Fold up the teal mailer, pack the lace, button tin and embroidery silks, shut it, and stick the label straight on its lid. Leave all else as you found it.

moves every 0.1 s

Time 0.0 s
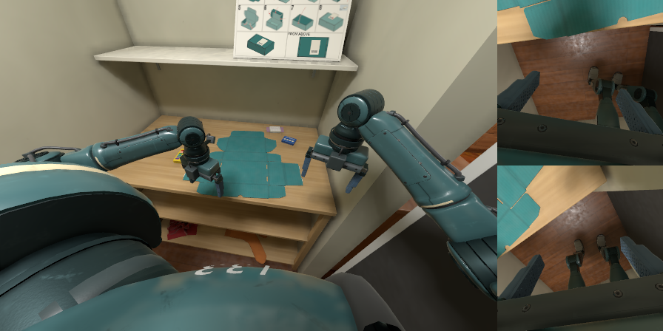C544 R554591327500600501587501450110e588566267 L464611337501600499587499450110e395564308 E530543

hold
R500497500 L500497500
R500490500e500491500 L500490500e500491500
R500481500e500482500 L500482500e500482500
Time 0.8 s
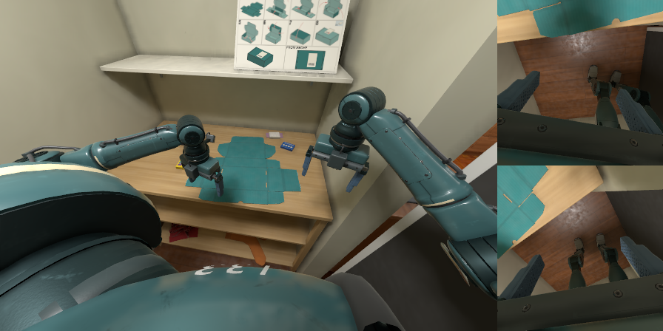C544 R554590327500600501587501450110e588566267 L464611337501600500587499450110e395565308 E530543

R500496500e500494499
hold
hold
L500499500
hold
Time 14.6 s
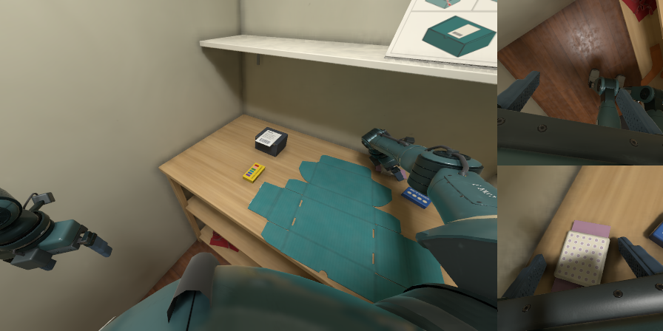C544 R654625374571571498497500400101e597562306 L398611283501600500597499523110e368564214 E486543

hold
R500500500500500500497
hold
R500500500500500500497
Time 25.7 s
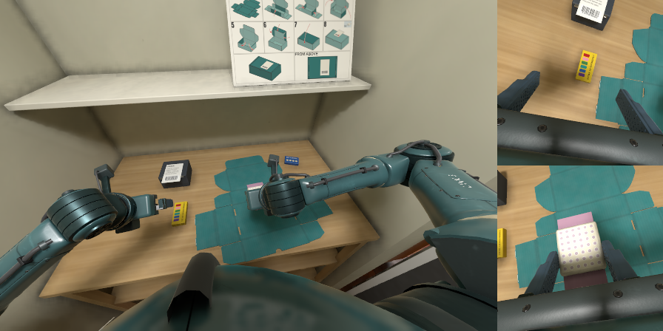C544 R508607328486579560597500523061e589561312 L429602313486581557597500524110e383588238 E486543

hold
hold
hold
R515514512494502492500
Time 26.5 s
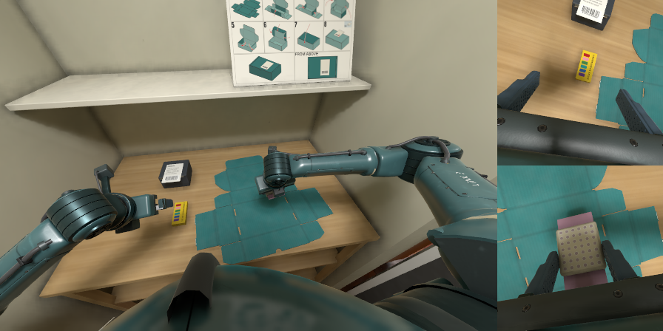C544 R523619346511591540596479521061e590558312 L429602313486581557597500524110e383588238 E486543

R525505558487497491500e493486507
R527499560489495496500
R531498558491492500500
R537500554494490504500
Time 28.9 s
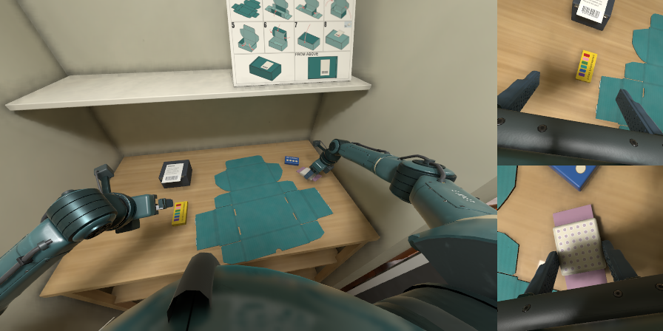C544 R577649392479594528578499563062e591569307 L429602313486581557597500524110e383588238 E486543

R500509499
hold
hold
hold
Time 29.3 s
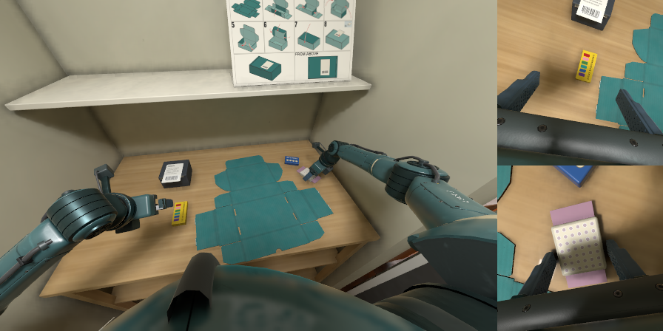C544 R577651391479594526578500563074e590570308 L429602313486581557597500524110e383588238 E486543

hold
hold
hold
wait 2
R500489501501500500500
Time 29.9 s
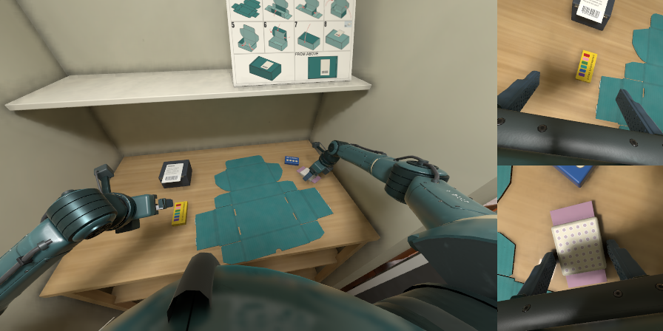C544 R577651391479594526578500563074e589570308 L429602313486581557597500524110e383588238 E486543

R500477501
R501464500e520479496
R500457500e520475496
R500452500
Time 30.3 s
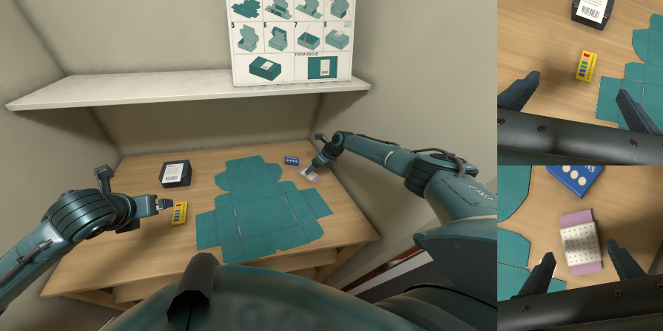C544 R577637392479594527578499563074e597562306 L429602313486581557597500524110e383588238 E486543

R500454500
R501470500
R500490500
R500500500
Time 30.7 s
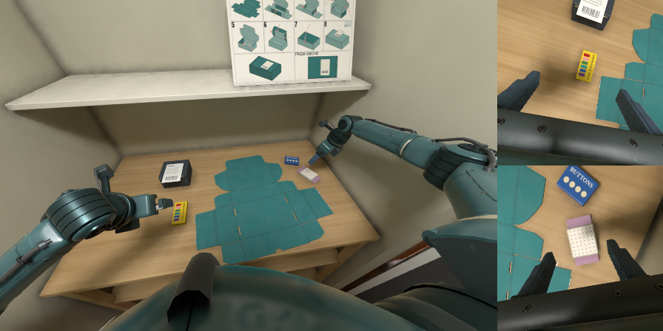C544 R577624392479594527578499563074e601557305 L429602313486581557597500524110e383588238 E486543

hold
R498502499500500500460 L502501501500500499490
R484509496497498499460 L512509505497500497500
R469518492495495498460 L525518510495501494500
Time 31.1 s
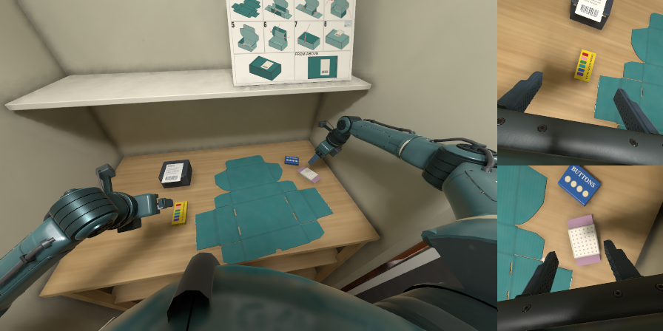C544 R574625391479594525577500563062e600557306 L431603314488582556597498524100e385589240 E486543

R460524488493494496460 L536524514493501491500
R458525485492495495460 L543526515492501490500
R461523484492496494460e475506514 L549527515491501489500
R468521485493498493465 L553528516490500489500
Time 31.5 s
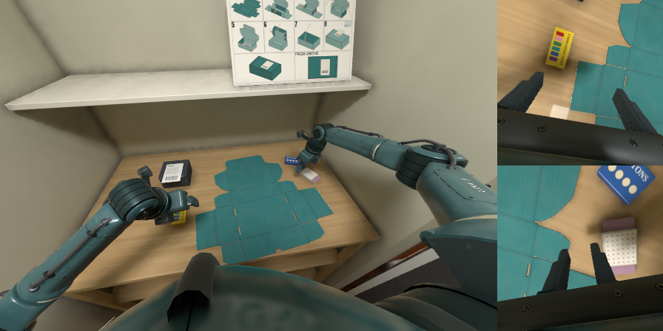C544 R557636385484598513572503569026e591561311 L449614320501589546596487523100e397597249 E486543

R480514488494503491500 L556527516488499490500
R493508491495507490500 L557526515487499490500
R510499495497513489500 L556526514487498492500
R523492497498518488500 L554526514486498495500
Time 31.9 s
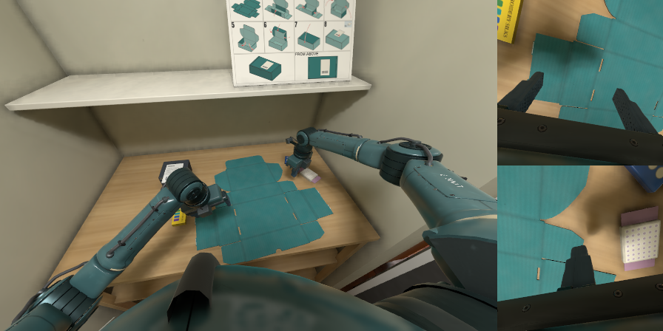C544 R553640381499600507579497561000e585561314 L473626327513595528594479528100e417601260 E486543

R529486497500521489500 L551525512486499500500
R525484495501522492500 L547523510488501505500
R511488489501521495500 L542519508491504511500e546482527
R497494485501517498500 L535514506495506514500
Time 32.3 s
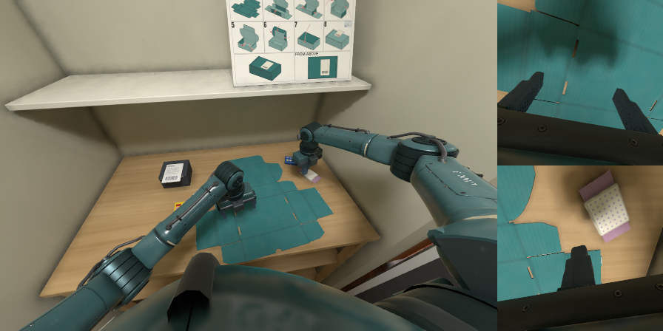C544 R562634378513599505593487534000e589558313 L493636331506599510595491530100e438597272 E486543

R493498489500510500500 L520507504498505510500
hold
R499500499
hold
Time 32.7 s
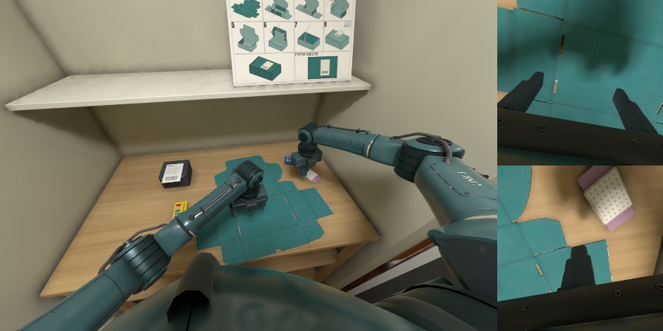C544 R561633376513599504596487526000e590558312 L498637332498600508597500526100e446593276 E486543

R500503500500500500500
R500518502
R498534504500501500500e484513505
R498540505
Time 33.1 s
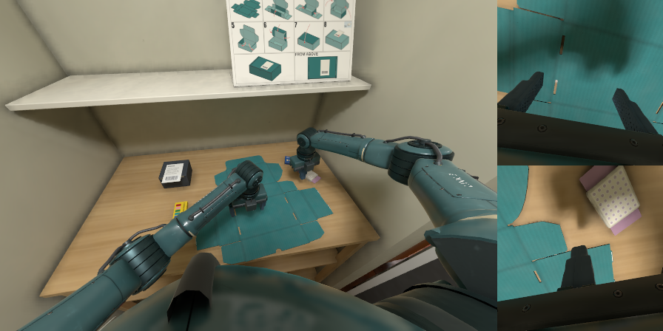C544 R561641376513599503596487525000e587561313 L498637332498600508597500526100e445593276 E486543

R499535505500501499500
R499528502500501499500
R499519501
R500509500
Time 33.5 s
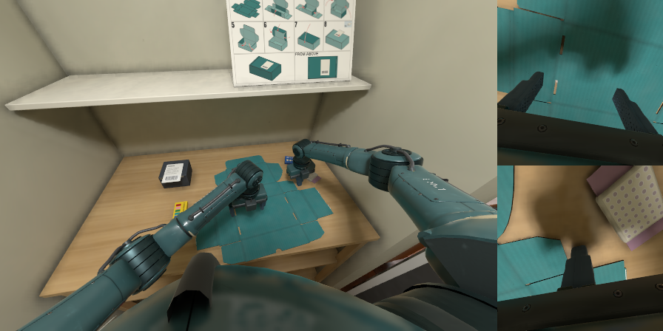C544 R560652378514599503596486524000e580567314 L498637332498600509597500526100e445593276 E486543

hold
hold
hold
R496504499
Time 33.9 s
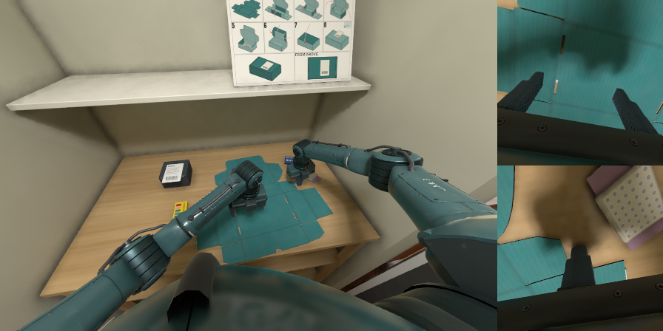C544 R560652378514599504596486524000e580567314 L498637332498600509597500526100e445594276 E486543

R490501497500501500500
R481501495
R475500494
R476500495
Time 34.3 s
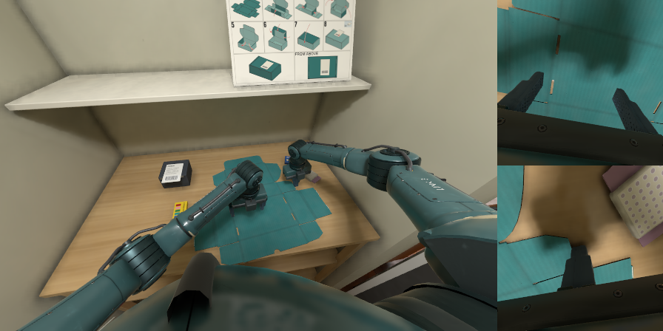C544 R554652376514599504596485523000e579567314 L498637332498600508597500526100e445593276 E486543

R483501497499500502500
R496504501497500508500
R506506505496500514500
R508506505498500511500
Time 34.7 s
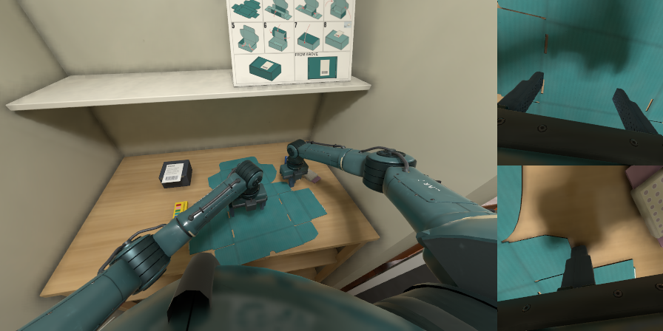C544 R551652377503600500597497523000e578568315 L498637332498600509597500526100e445593276 E486543

hold
hold
R506505503
hold
L501503501
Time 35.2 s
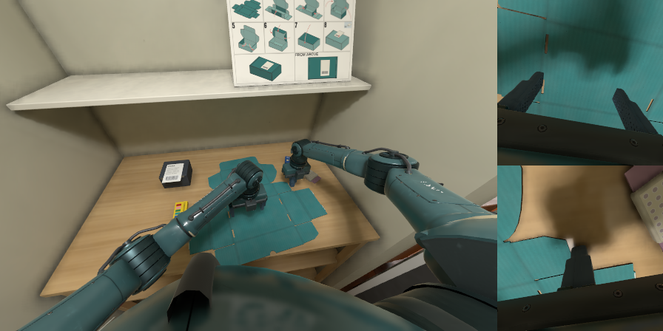C544 R551652377499600500597501523000e579569314 L498637332498600509597500526100e446593276 E486543

L501514500500499501500
L502525499500498501500
L502529499500498500500
L502527500
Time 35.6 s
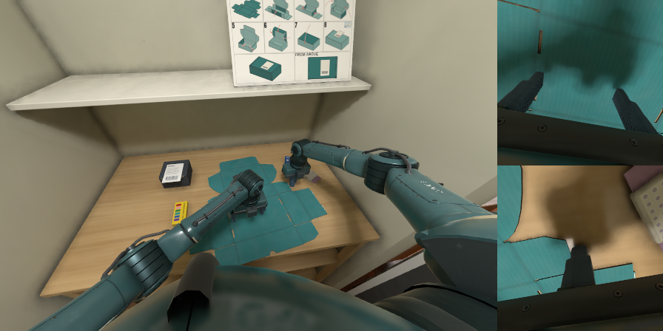C544 R551652377499600500597501523000e579569314 L499647332497600509596500528100e447595274 E486543

L502521500
L501516500
L500513501
L500513501
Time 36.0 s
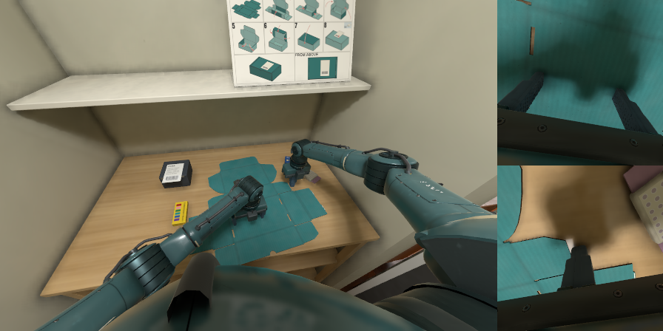C544 R552652378499600500597501523000e579569315 L500652332498600509596499528099e448597273 E486543

hold
L499513500
hold
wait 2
Re500508497
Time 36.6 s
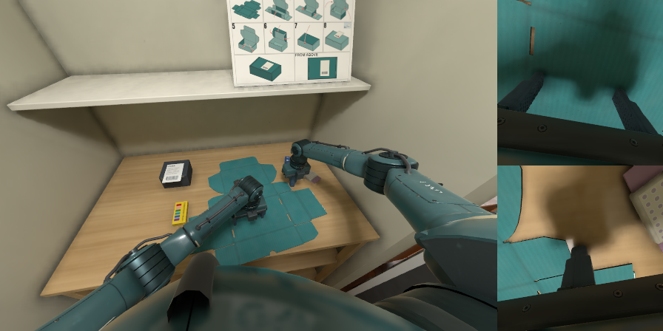C544 R552652378499600501597500523000e579569315 L500652332498600509596499528099e448597273 E486543

Re500514494
Re499516493
Re497516493
Re496517493
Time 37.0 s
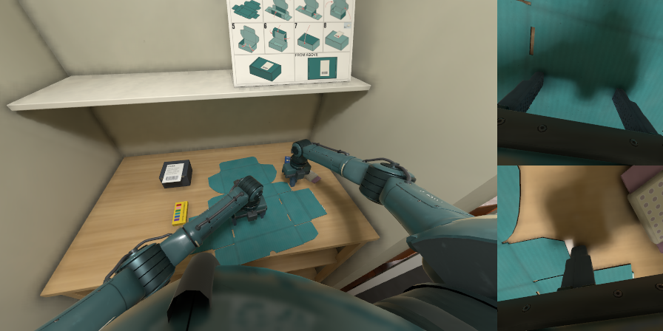C544 R552652378500600501597500523000e578575312 L499652332498600509596499528099e448597273 E486543

Re495517493
Re494516493
Re492515493
R502505501e491515493
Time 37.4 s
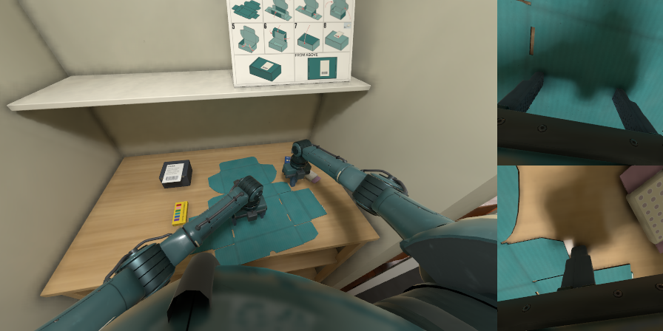C544 R552652378500600501597500523000e576581309 L499652332498600509596499528099e448597273 E486543

Re490515494
Re489514494
Re488513494
Re486513494
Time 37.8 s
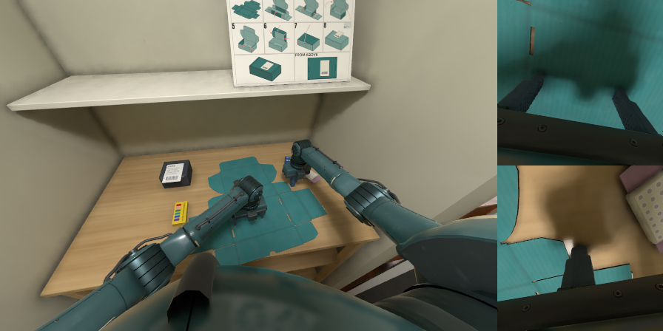C544 R552652378500600501597500523000e572587306 L499652332498600509596499528099e448597273 E486543

R502505501499500500500e485512495
Re485511495
Re484510495
Re484508496
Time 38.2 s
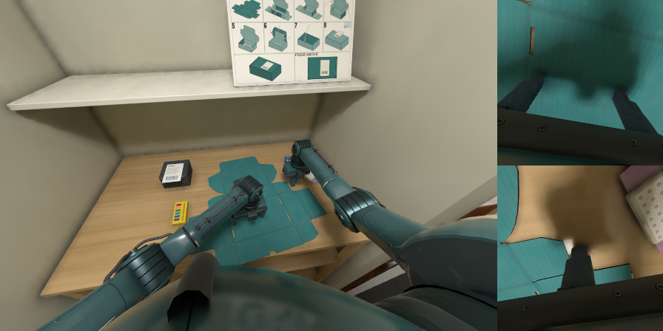C544 R552652378500600500597500523000e566591304 L499652332498600509596499528099e448597273 E486543

hold
hold
hold
R498503500500499500500 L500514500
R494501499500498500500
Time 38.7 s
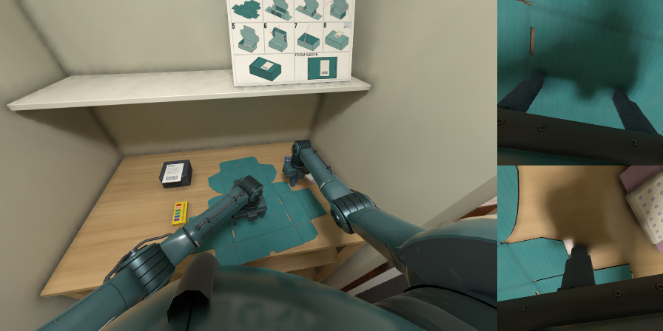C544 R552652378500600501597500524000e564593304 L499652332498600509596499528099e448597273 E486543

R492501499499498500500
R494500500
R496495501
R495490500
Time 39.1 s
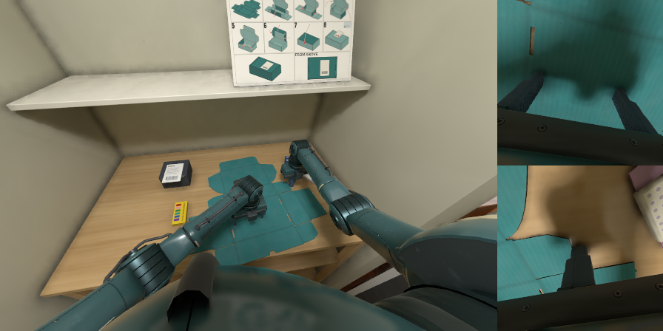C544 R550652377501600500597499525000e563593303 L499652332498600509596499528099e448597273 E486543

R494487500
R493487500
R491487499
R489487499
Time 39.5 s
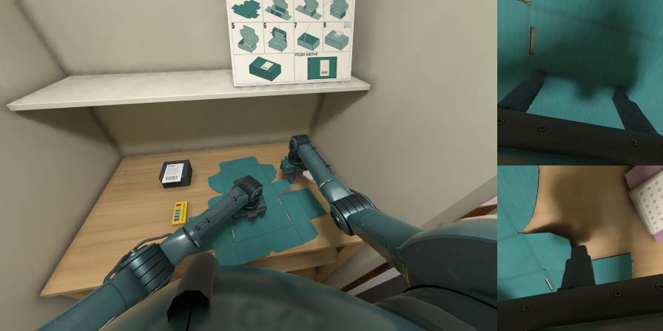C544 R549645377501600500597499525000e563593303 L499652332498600509596499528099e448597273 E486543

R486488498500500502500
R483489497502500502500
R479492496504500503500
R474496495505499503500
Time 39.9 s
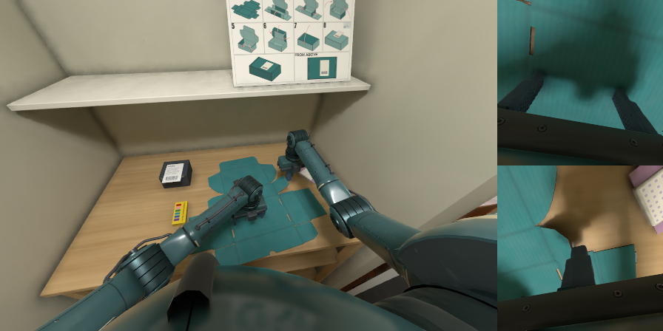C544 R544639375501600504597498525000e563595302 L499652332498600509596499528099e448597273 E486543

R468502494506499504500
R470502494507500503500
R471506493507500503500
R473513494506500502500
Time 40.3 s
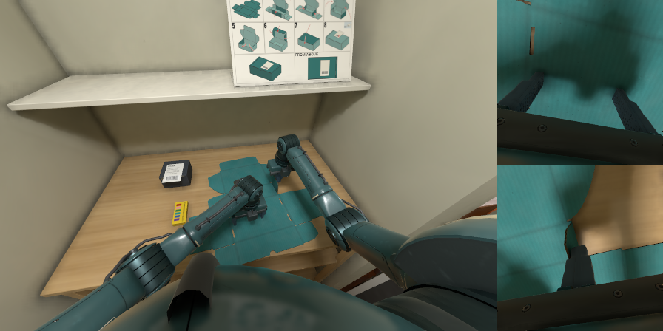C544 R531639372497599514597500526000e560600296 L500652332498600509596499528099e448597273 E486543

R477519496
R482523497
R489524498
R495522499500500500500
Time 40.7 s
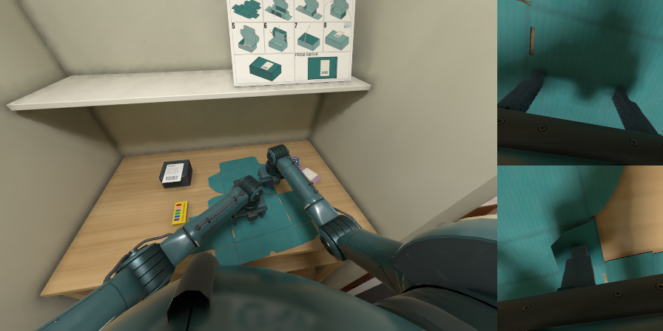C544 R523647370496599517597500526000e556603293 L500652332498600509596499528099e448597273 E486543

hold
R501503502
R502494502
R504486503
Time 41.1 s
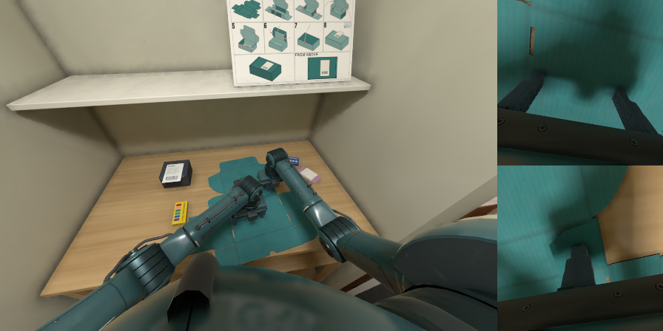C544 R523649370496599517597500526000e556603293 L500652332498600509596499528099e448597273 E486543

R507480504
R511479505
R516483506
R519487506
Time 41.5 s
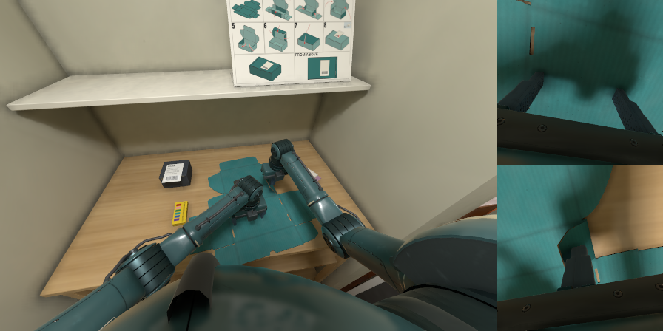C544 R527640371496598517597500526000e558602294 L499652332498600509596499528099e448597273 E486543

R521491507
R524495505
R526501490498500500500
R528505472496500499500
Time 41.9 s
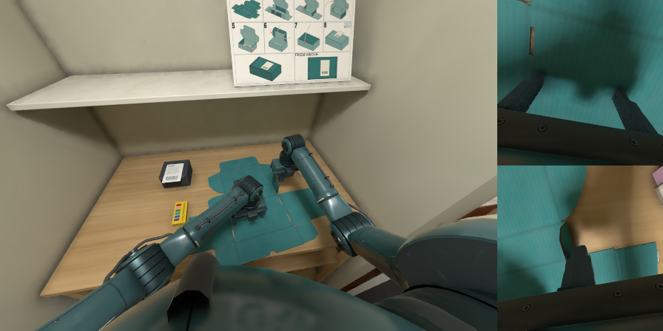C544 R537637370496599516597500526000e564602293 L500652332498600509596499528099e448597273 E486543

R529508462495501499500
R530508460495501499500
R532508459495500499500
R531507458495500499500
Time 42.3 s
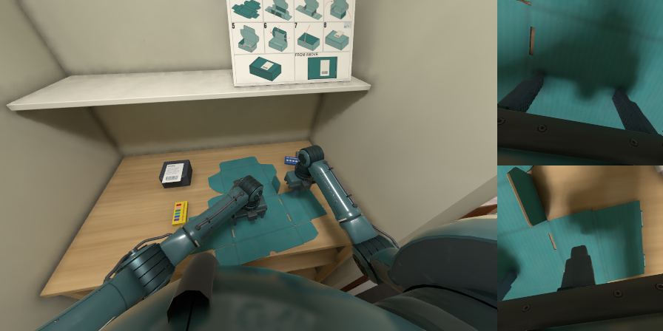C544 R549639353497599510597500525000e576607280 L499652332498600509596499528099e448597273 E486543

R531508458495500499500
R531508458495500498500e521505464
R532508459495500498500e527499464
R530510461495500499500e539488468
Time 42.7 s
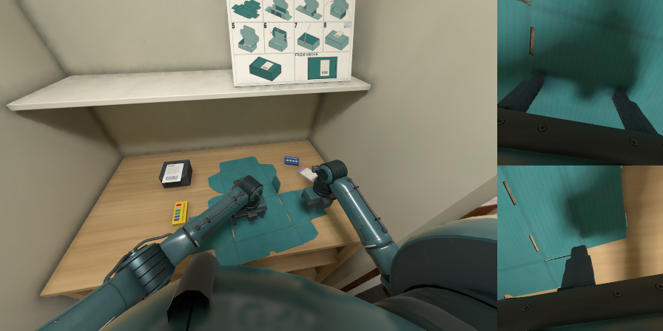C544 R562642335500600504597499525000e586609265 L500652332498600509596499528099e448597273 E486543

R519518472496500500500e534486477
R508527485497500500500e515494485
R502527495e501501492
R500521499e498502496
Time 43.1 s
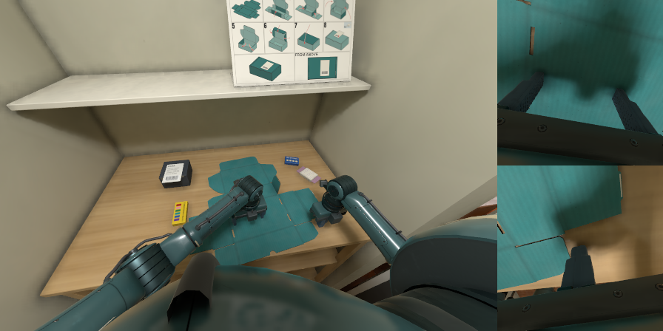C544 R567651326500600500597500526000e595605257 L500652332498600509596499528099e448597273 E486543

R500512501
hold
hold
R497503499499499500500
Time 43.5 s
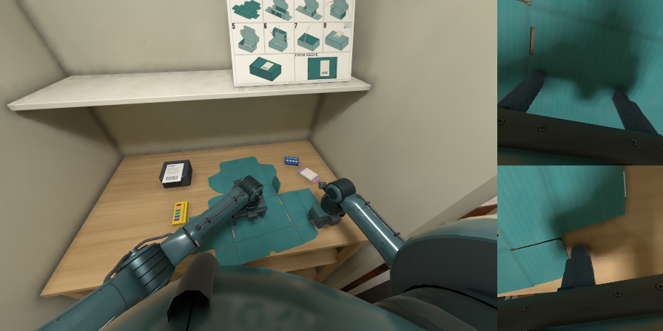C544 R567652326500600501597500526000e595606257 L500652332498600509596499528099e448597273 E486543

R495501496499498500500
R493501496
R494499498
R496495500
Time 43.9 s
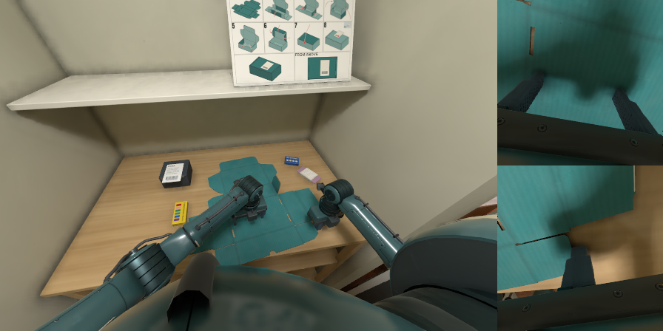C544 R565652325501600500596499527000e595606256 L499652332498600509596499528099e448597273 E486543

R496491500
R495488500
R493486500
R491486499
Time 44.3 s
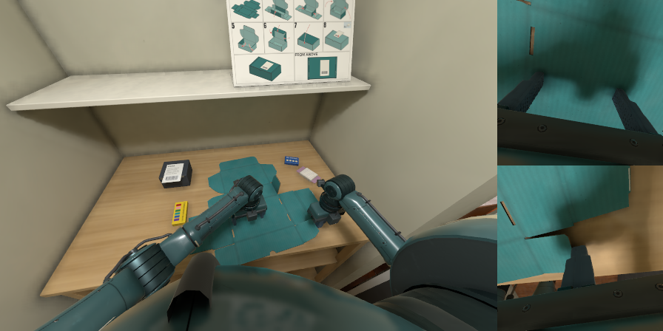C544 R564646324501600500596499527000e595605257 L499652332498600509596499528099e448597273 E486543

R489487499e503497505
R487488498501500502500e508493506
R484489497502500502500e510492506
R479491496503499503500e508494503
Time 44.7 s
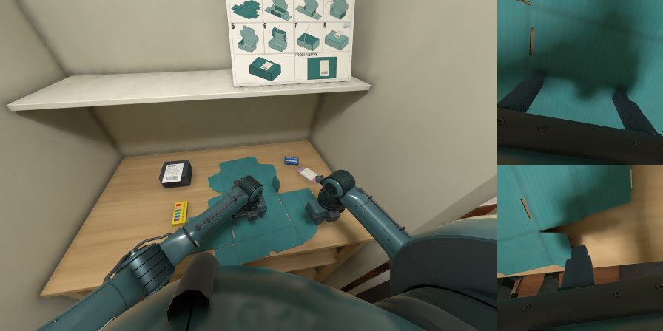C544 R560640323501600503596498527000e598603260 L499652332498600509596499528099e448597273 E486543

R475494495505499503500e502499498
R469500493506499504500
R469502493507500503500
R470506493507500503500
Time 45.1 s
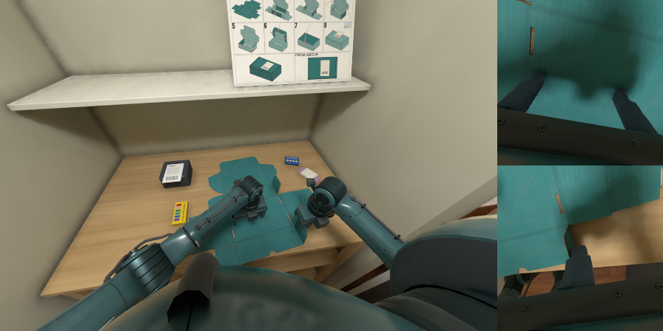C544 R548639320497599512596499528000e597604258 L500652332498600509596499528099e448597273 E486543

R472512494506500503500
R477518495504500502500
R482522496
R489523498
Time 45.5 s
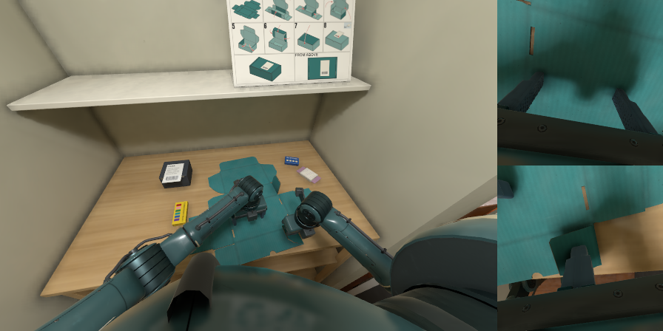C544 R539647317495598517596500528000e592608254 L500652332498600509596499528099e448597273 E486543

R495521499
hold
R501503501
R502493502
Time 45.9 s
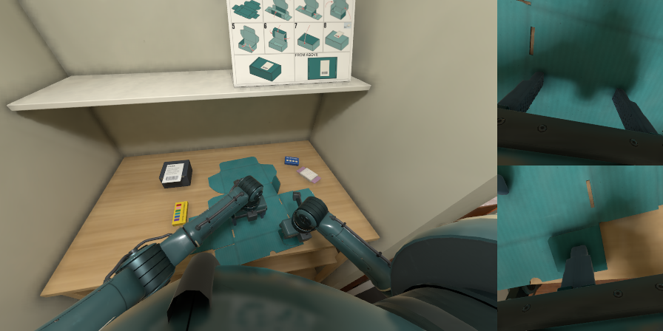C544 R538650317495598517596500528000e591608253 L500652332498600509596499528099e448597273 E486543

R504485503
R507480504
R511480505
R516482506
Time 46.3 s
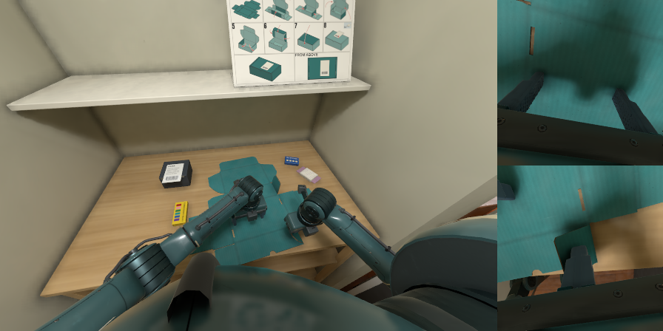C544 R541641318495598517596500528000e593607255 L499652332498600509596499528099e448597273 E486543

R519486507 L500513500500499501460
R521491508 L500503500500499501460
R522494509 L498492500499499501460
R516490515501500500500 L489481499496500500460
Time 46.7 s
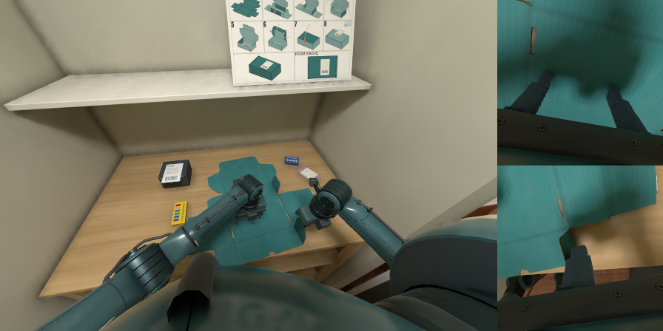C544 R550637320495598517596500528000e598603254 L499649331498600507596500528076e447596272 E486543

R506484521503500501540 L480474499494500498460
R493485528503500501540 L469479504494500498460
R483490531501500500540 L461486510496500499460e473494506
R474497529500500499540 L456492514498500500460e471493505
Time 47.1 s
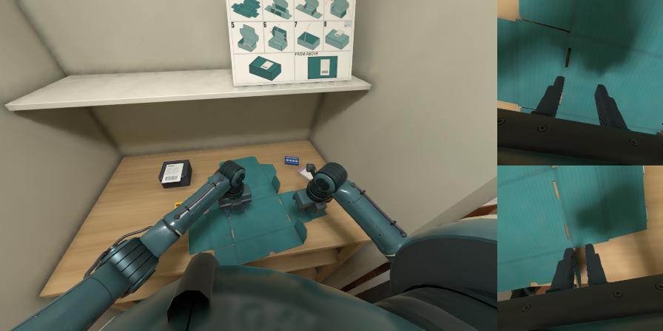C544 R546631332494598520596500528021e595603264 L485641333500600500596500528040e439594275 E486543

R467504524498500499540 L454497516499500500460
R462509516497500499540 L454499517500500500464
R461512509496500499540 L454499517
R463513503495500499540 L456499516
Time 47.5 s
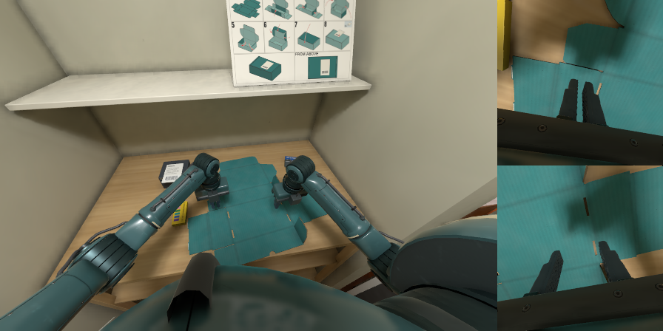C544 R531635338496599515596500528057e581606276 L465640340500600500596500528004e428592276 E486543

R466512499495500499540 L459499515
R471511498496500499539 L466500513
R477509498497500499500 L473500510
R487505499 L484500506
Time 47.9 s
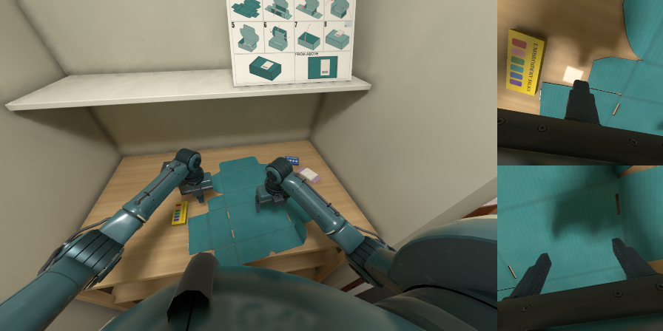C544 R519639338498600509596500527093e570608281 L452640346500600500596500528000e422589276 E486543

hold
R500500500500500500500
hold
hold
hold
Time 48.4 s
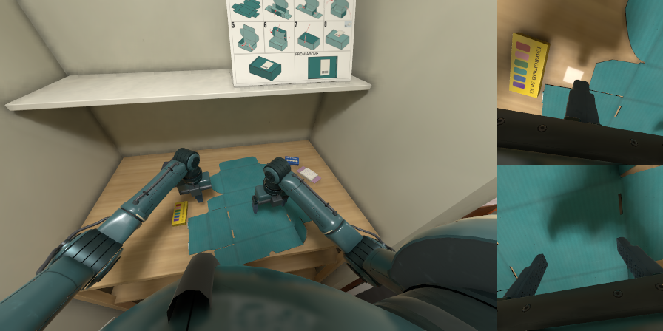C544 R519640338498600509596500527100e569608281 L451640346500600500596500528000e422589276 E486543

hold
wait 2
R499511500 L501511500499499500500
R499521500500499500500 L502521501
R499525500 L502525502500499500500
